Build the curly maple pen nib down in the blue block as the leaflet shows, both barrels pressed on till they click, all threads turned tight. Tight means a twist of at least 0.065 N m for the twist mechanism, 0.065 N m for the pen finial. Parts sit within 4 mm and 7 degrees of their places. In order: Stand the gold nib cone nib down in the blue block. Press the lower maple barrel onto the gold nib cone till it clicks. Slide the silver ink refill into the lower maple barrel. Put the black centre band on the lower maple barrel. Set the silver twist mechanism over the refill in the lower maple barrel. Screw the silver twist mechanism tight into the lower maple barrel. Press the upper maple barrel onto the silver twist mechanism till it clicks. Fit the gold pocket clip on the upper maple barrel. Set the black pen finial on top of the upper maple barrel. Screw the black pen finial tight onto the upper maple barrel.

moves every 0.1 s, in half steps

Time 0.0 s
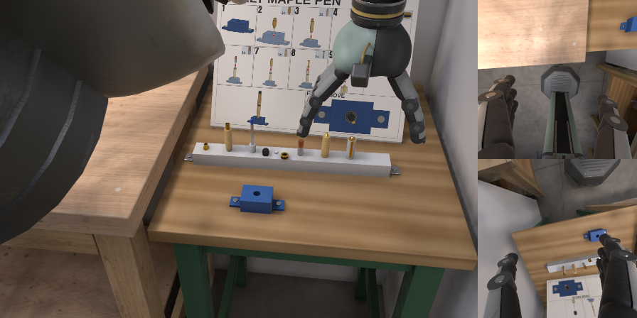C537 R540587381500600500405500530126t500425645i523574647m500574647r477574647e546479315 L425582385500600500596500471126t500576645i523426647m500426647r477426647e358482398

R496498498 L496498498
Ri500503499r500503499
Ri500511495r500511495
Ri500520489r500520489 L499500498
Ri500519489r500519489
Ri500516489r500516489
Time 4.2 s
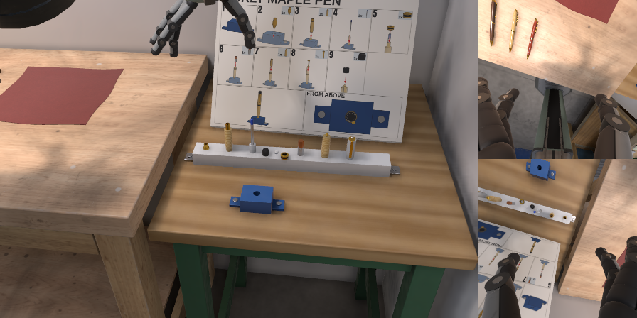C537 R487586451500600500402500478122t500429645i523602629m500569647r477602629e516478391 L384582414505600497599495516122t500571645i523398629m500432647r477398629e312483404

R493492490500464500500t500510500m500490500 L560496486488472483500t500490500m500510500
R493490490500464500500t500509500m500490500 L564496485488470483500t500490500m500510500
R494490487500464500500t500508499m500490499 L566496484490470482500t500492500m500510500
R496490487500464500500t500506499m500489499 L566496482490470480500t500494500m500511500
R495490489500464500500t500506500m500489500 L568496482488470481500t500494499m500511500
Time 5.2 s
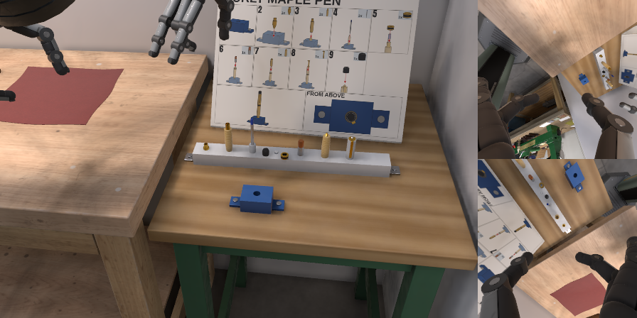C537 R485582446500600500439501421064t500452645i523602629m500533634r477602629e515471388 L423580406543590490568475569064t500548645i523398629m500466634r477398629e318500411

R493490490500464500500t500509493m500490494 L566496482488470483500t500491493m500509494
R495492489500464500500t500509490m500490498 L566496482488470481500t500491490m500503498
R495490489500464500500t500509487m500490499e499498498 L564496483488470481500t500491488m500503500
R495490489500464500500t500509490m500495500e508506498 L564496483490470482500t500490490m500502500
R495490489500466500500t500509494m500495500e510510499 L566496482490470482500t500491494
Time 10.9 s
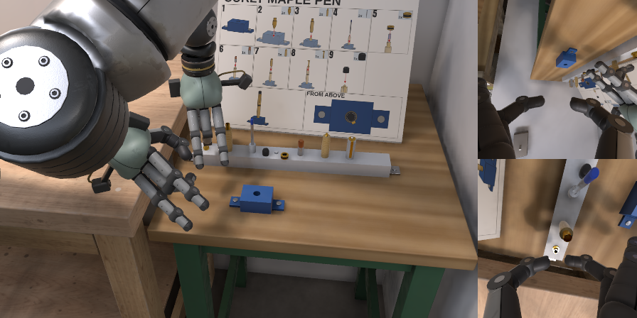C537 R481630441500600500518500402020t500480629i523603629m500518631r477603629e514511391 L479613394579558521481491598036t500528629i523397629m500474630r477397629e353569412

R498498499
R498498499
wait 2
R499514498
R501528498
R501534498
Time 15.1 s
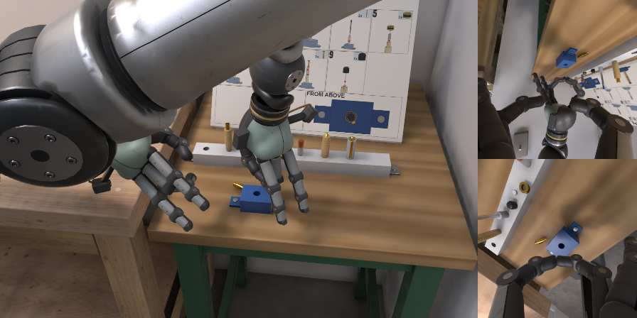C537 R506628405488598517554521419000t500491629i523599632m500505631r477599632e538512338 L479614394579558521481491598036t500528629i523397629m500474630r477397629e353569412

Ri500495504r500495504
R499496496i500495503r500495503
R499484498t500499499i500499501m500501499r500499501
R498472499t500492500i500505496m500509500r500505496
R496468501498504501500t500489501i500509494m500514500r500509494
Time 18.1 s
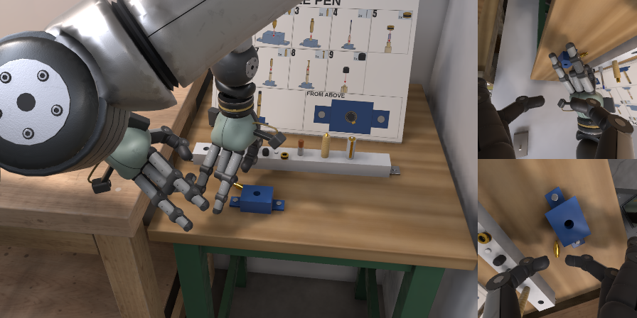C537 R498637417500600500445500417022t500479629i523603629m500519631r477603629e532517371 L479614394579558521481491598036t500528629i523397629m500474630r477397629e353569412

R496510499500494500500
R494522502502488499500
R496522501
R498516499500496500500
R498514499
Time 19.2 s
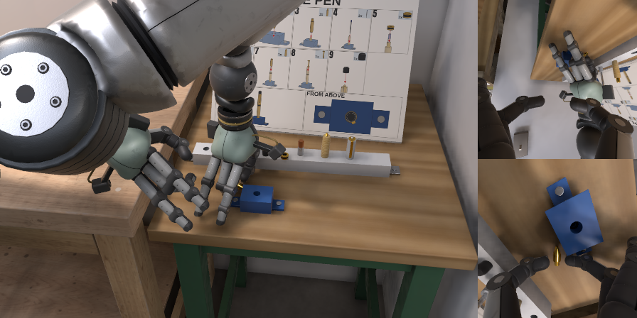C537 R497644417501600500450500413020t500480629i523603629m500518631r477603629e531520376 L479614394579558521481491598036t500528629i523397629m500474630r477397629e353569412

Rm500495500
Rt500504500m500495500
Rt500503500m500495500
Rt500503500m500495500
Rt500504500m500495500
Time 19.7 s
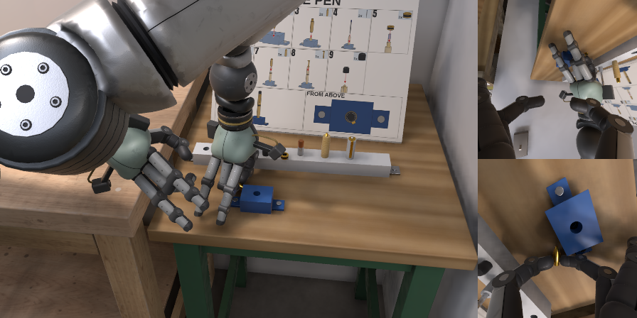C537 R497644417500600500450500413007t500486630i523603629m500510631r477603629e531520376 L479614394579558521481491598036t500528629i523397629m500474630r477397629e353569412

Rt500504500m500495500
Rt500500498i500499501m500498498r500499501
Rt500502497i500496504m500494496r500496504
Ri500494505r500494505
Rt500504498i500494505m500494497r500494505
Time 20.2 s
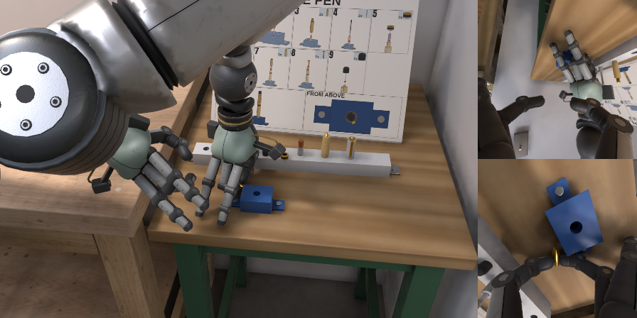C537 R497644417500600500450500413006t500486629i523598633m500510631r477598633e531520376 L479614394579558521481491598036t500528629i523397629m500474630r477397629e353569412

Ri500494505r500494505
Ri500494505r500494505
Ri500493505r500493505
R498496499i500497502r500497502
R499484498
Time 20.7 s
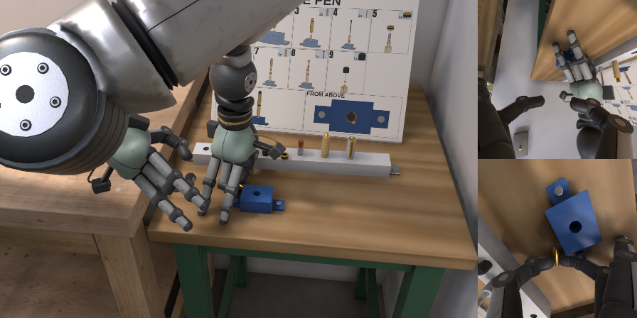C537 R497643417500600500450500413006t500486629i523591638m500510631r477591638e531520376 L479614394579558521481491598036t500528629i523397629m500474630r477397629e353569412

R499470498i500497502r500497502
R503464495500506500500
R510462493500514500500
R522464489500524500500
R529464485500534500500
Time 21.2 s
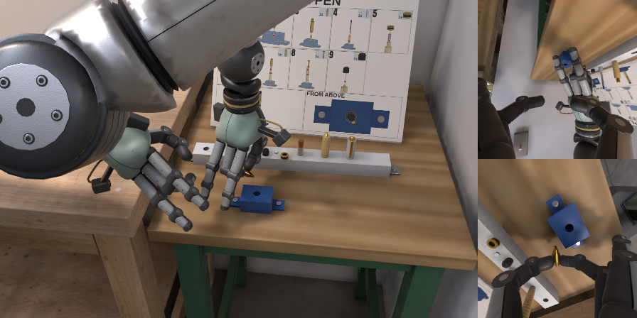C537 R501634416500600500438500421006t500486629i523589640m500510631r477589640e534518368 L479614394579558521481491598036t500528629i523397629m500474630r477397629e353569412

R533464484500538500500
R533466484500538500500
R533472484499538498500
R533478484499538498500
R535484485500538500500
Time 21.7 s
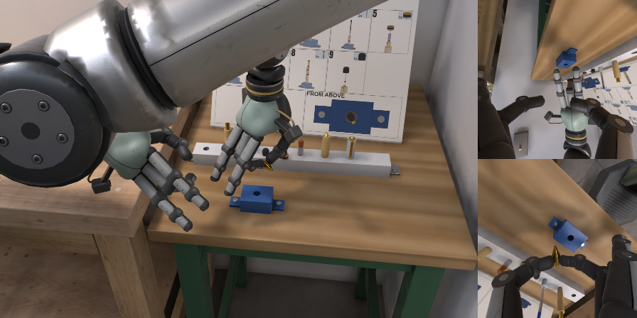C537 R510627412500600500414500449006t500486629i523589640m500510631r477589640e539520355 L479614394579558521481491598036t500528629i523397629m500474630r477397629e353569412

R535490485500540500500
R535496483499540498500e505500475
R535496483499538498500e502494479
R535496483500538500500e501492477
R535498483500538500500
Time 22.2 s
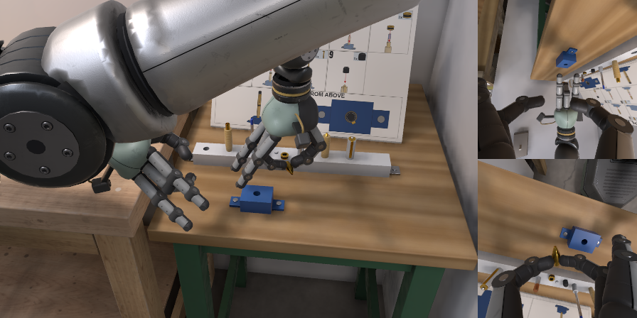C537 R520626408500600500401500484006t500486629i523589640m500510631r477589640e541520346 L479613394579558521481491598036t500528629i523397629m500474630r477397629e353569412

R535498483499538498500
R535498483499538498500
R533500484500538500500
R533504484500538500500
R533512484500538500500
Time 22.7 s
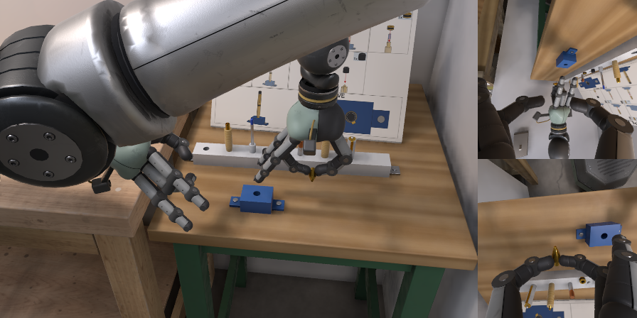C537 R530627404500600500402500521006t500486629i523589640m500510631r477589640e541518341 L479614394579558521481491598036t500528629i523397629m500474630r477397629e353569412

R535518483500538500500
R535524483499538498500i500499500m500493496r500499501
R535530483499538498500
R533534484500538500500i500498501r500500499
R531534486502538499500t500503499i500496502r500502498
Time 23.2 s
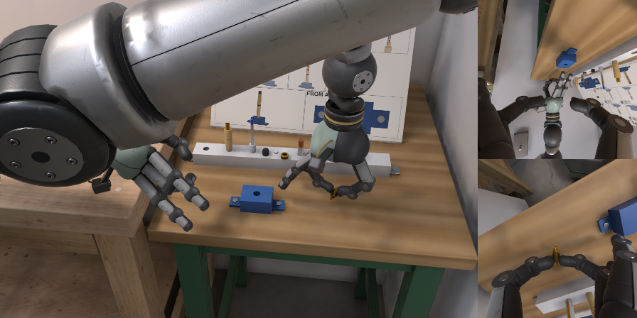C537 R540636400500600500416500555006t500486629i523587641m500510631r477587641e542520339 L479614394579558521481491598036t500528629i523397629m500474630r477397629e353569412

R524532489502528499500
R512528492500514500500
R503524495500506500500t500504498i500497501
R499524496
hold
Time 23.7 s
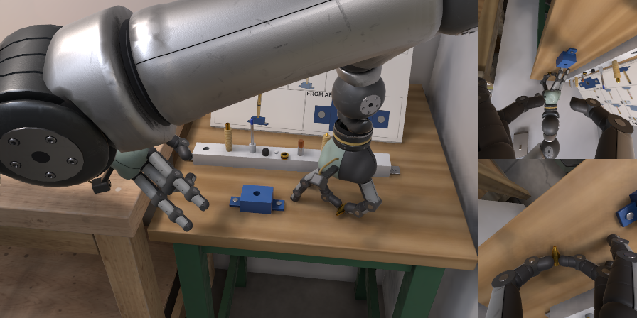C537 R543643399500600501423499564006t500486630i523583642m500509631r477587641e543525340 L479614394579558521481491598036t500528629i523397629m500474630r477397629e352569412

R499502496
hold
R498502499
Rt500503498i500499501m500495497r500505497
Rt500501499m500498499r500501499
Rt500499500i500499500m500501500r500499500
Ri500499500r500499501
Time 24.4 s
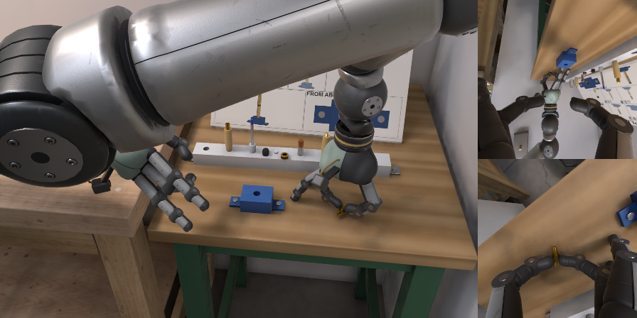C537 R543643399499600501423499563006t500485630i523584642m500509631r477587642e543525340 L479614394579558521481491598036t500528629i523397629m500474630r477397629e353569412

Rt500498500m500502500
hold
Rt500496500i500501500m500504500r500502499
Rt500494500i500508496m500508500r500503498
Ri500513493m500508500r500509494
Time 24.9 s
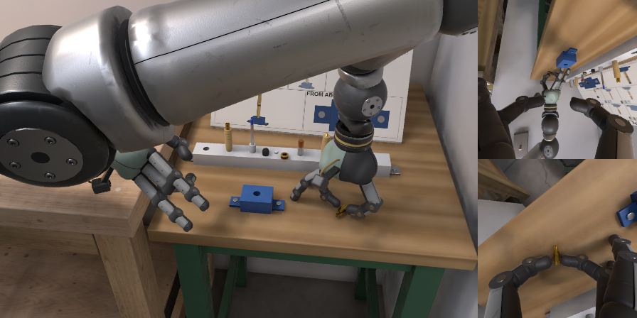C537 R543643399499600501423499563015t500482630i523586641m500514631r477588641e543525340 L479614394579558521481491598036t500528629i523397629m500474630r477397629e353569412

Ri500512492r500514489
Ri500512491r500511491
Ri500505496r500508493
Ri500503497
Ri500503497
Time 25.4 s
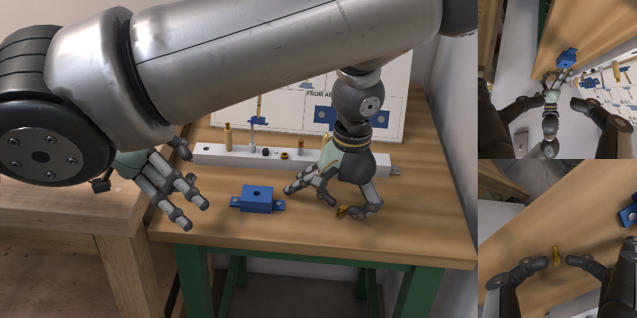C537 R543644399500600500423500563024t500478629i523600632m500519631r477602630e543525340 L479614394579558521481491598036t500528629i523397629m500474630r477397629e353569412

Rt500501500
hold
hold
R499484498
R499470498
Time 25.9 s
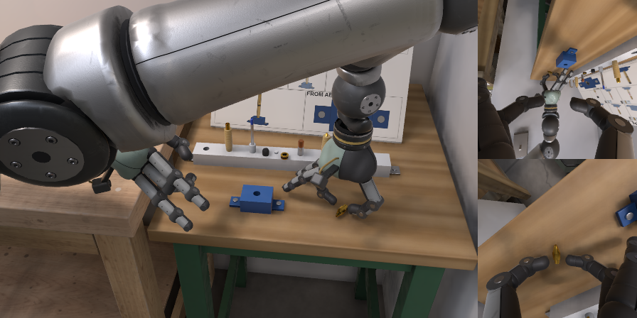C537 R543642399500600500423500563023t500479629i523602629m500520631r477603629e543525340 L479614394579558521481491598036t500528629i523397629m500474630r477397629e353569412

R499464498498500501500
R499464498497500503500
R499458498489502512500
R498454501482502522500
R498462501479504527500e505522536
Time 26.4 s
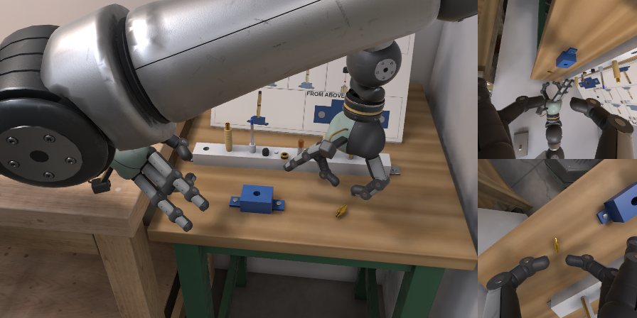C537 R543631399488599490423497564023t500479629i523602629m500520631r477603629e542522341 L479613394579558521481491598036t500528629i523397629m500474630r477397629e352569412

R499474498478504525500e500520550
R499488496478502523500m500499500e496516562
R499496496480502523500e493516567
R499498496481504520500
R499500496483504520500e476496580
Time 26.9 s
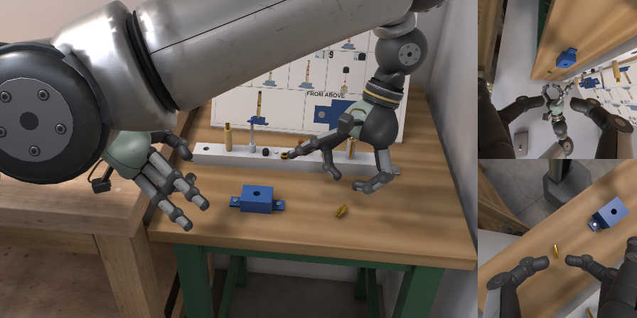C537 R543629399466590473427493568022t500479629i523602629m500519631r477603629e541526356 L479614394579558521481491598036t500528629i523397629m500474630r477397629e353569412

R499502496483502520500
R499506498481502520500e458504603
R498514499480502523500
R497518497484502517500
R496522495491502511500
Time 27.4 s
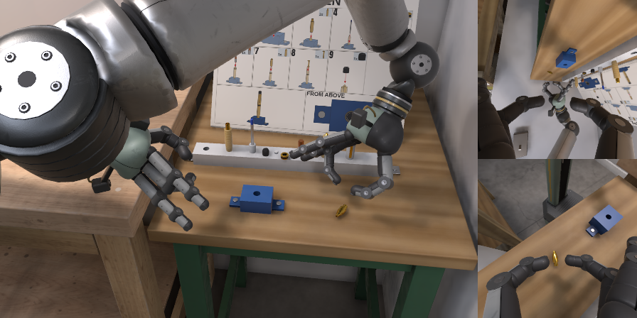C537 R542632400451577460429492570022t500479629i523602629m500519631r477603629e531529381 L479614394579558521481491598036t500528629i523397629m500474630r477397629e353569412

R498522494495500506500
R498520494
R499514496
hold
hold
hold
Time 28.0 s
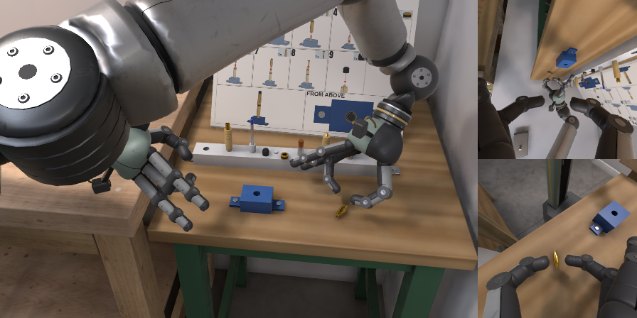C537 R542637399449576458429491570022t500479629i523602629m500519631r477603629e530534384 L479614394579558521481491598036t500528629i523397629m500474630r477397629e353569412

R494510495500490500500
R492522494500482500500
R493522496500484500500
R495518497500492500500
R497514497
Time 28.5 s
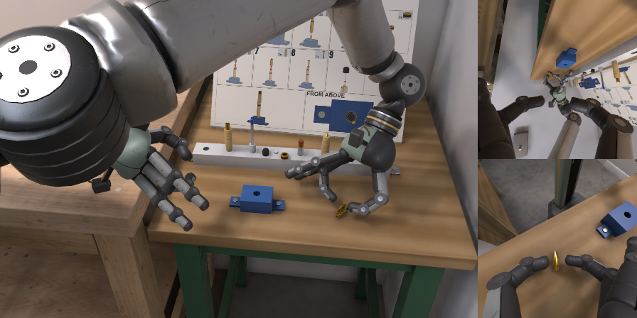C537 R541642399454575453422491562022t500479629i523602629m500519631r477603629e528536388 L479614394579558521481491598036t500528629i523397629m500474630r477397629e353569412

R499512496e497504505
hold
R498500499
hold
hold
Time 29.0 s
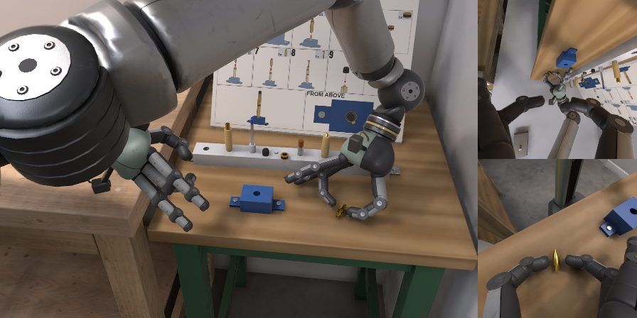C537 R541644399454575453422491562022t500479629i523602629m500519631r477603629e528536388 L479614394579558521481491598036t500528629i523397629m500474630r477397629e353569412

Rt500502500m500498500
Rt500505500m500495500
Rm500495500
Rt500504500m500494500
Rt500504500m500494500
Rm500494499
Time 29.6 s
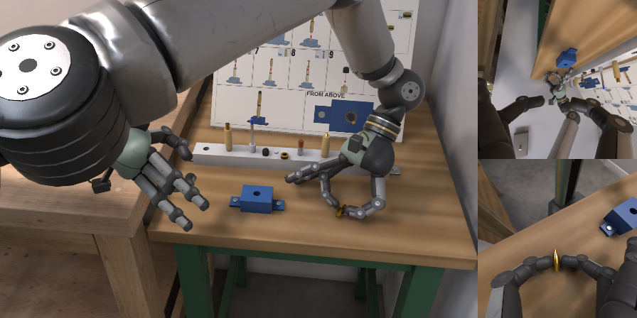C537 R541644399454575453422491562010t500484630i523602629m500512631r477603629e528536388 L479614394579558521481491598036t500528629i523397629m500474630r477397629e353569412

Rt500504499m500494499
Rt500504499m500495500
Rt500501498i500499501m500497498r500499501
Rt500503497i500495504m500494496r500494505
Ri500494505m500494495
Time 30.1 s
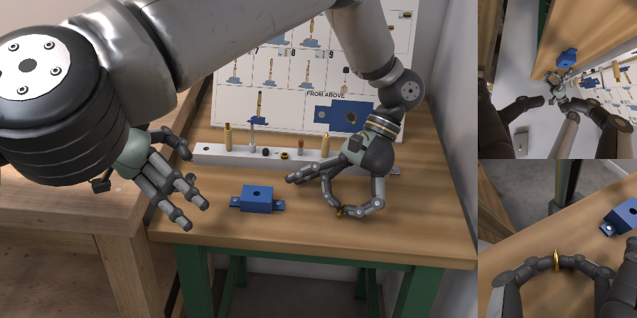C537 R541644399454575453422491562006t500485629i523601631m500509631r477601630e528536388 L479614394579558521481491598036t500528629i523397629m500474630r477397629e353569412

Rt500504498i500494505m500493496r500494505
Rt500505498i500494505r500494505
Ri500493505r500494505
R499498496499498498500i500493505r500494505
Ri500493504r500494505
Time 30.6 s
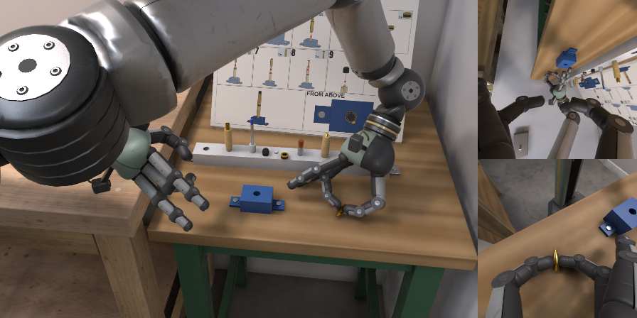C537 R541643399454576453422491562006t500486630i523591638m500509631r477598633e528536388 L479614394579558521481491598036t500528629i523397629m500474630r477397629e353569412

Ri500493504r500493505
R497496497i500493504r500492506
R497486497i500493504
R497472497500500500500
R495466497502498501500
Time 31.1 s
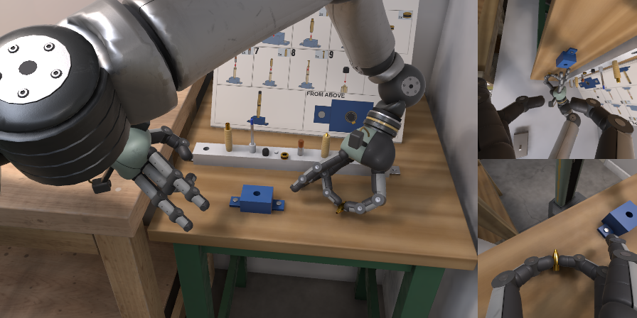C537 R541641399454576453422491562006t500486630i523581644m500509631r477591639e528534387 L479614394579558521481491598036t500528629i523397629m500474630r477397629e353569412

R491466498507494504500
R485466498517488507500
R479468500524484511500
R479470500526482515500
R477470501528480517500
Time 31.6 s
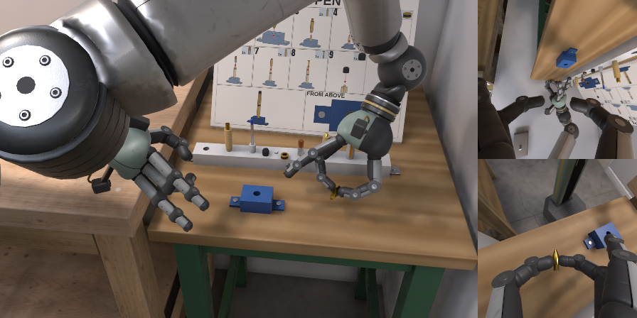C537 R538632399452579461417474549006t500486630i523580645m500509631r477590640e531524378 L479613394579558521481491598036t500528629i523397629m500474630r477397629e353569412

R477472501527482515500
R477474501527482515500
R477478501527482515500
R477482501529480512500
R477486501529480512500
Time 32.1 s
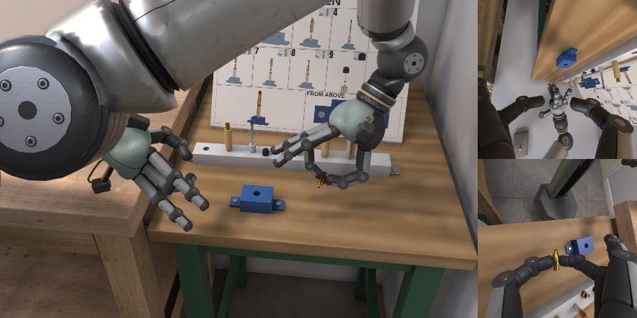C537 R532626400447581474415452523006t500486630i523580645m500509631r477590640e536519363 L479614394579558521481491598036t500528629i523397629m500474630r477397629e353569412

R477490501528482510500
R477492501530482510500
R477494501530480510500
R479498500530480510500
R477498501530480510500
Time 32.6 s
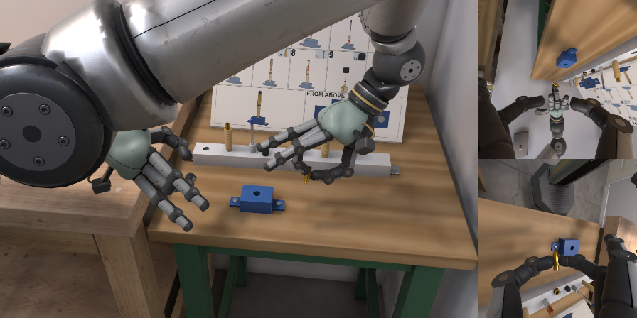C537 R526625401443581486419442493006t500486630i523580645m500509631r477590640e540519351 L479614394579558521481491598036t500528629i523397629m500474630r477397629e352569412

R477498501531482507500
R477498501531482507500
R477498501531482505500
R477498501530482503500
R479496500532482503500
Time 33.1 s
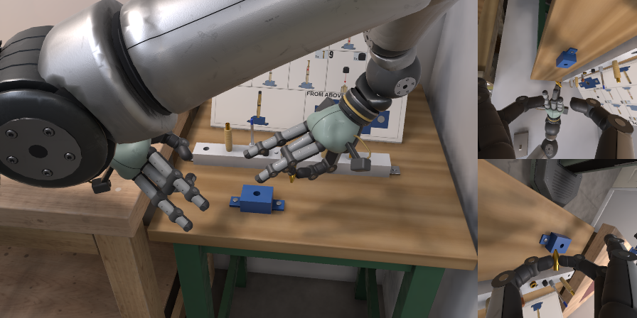C537 R520625402440580500427444461006t500486630i523580645m500509631r477590640e541519341 L479614394579558521481491598036t500528629i523397629m500474630r477397629e352569412

R479496500533480505500
R477498501532480503500
R477500501532482503500
R477500501532484503500
R479502500532484501500
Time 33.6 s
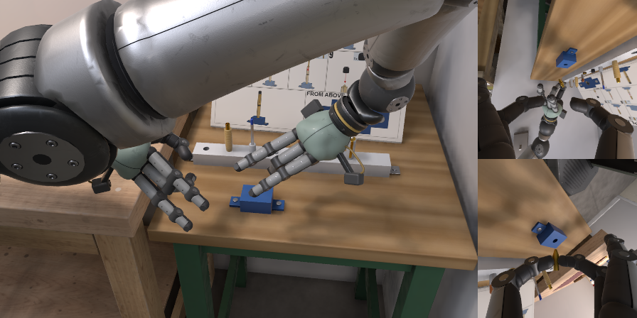C537 R514625403436576513438458434006t500486630i523580645m500509631r477590640e541518335 L479614394579558521481491598036t500528629i523397629m500474630r477397629e352569412

R479502500534482500500
R477502501533482498500
R478504503533484498500
R477504501533484498500
R479504500533484498500
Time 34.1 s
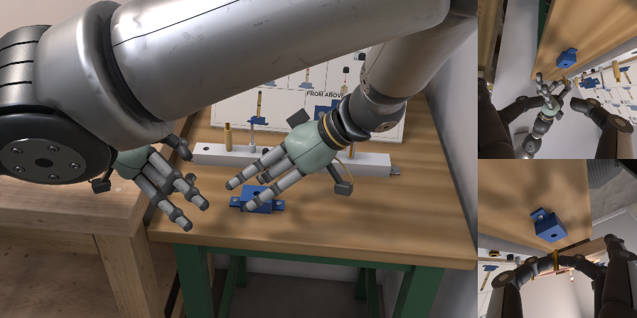C537 R509627404433571525450483415006t500486630i523580645m500509631r477590640e541518331 L479614394579558521481491598036t500528629i523397629m500474630r477397629e352569412

R479506500533484498500
R484512501525488499500
R489516499515494500500
R493522498506498500500
R496522499
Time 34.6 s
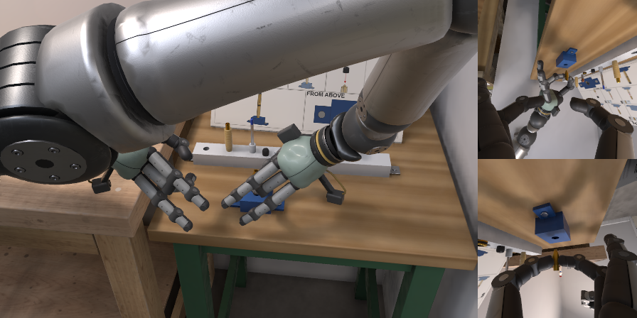C537 R505631405431565532458500409006t500486630i523580645m500509631r477590640e542522331 L479614394579558521481491598036t500528629i523397629m500474630r477397629e352569412

R499512496
R499502496
hold
hold
R499504498502500499500
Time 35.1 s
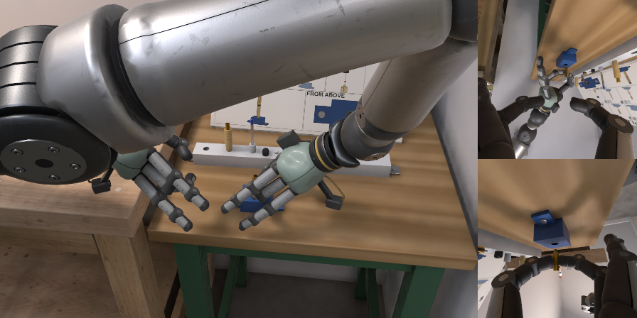C537 R505633405431565532458500409006t500486630i523580645m500509631r477590640e543523332 L479614394579558521481491598036t500528629i523397629m500474630r477397629e352569412

R499510498504500501500
R499512498
R499510498502500501500
R499510498502500501500
R499510498
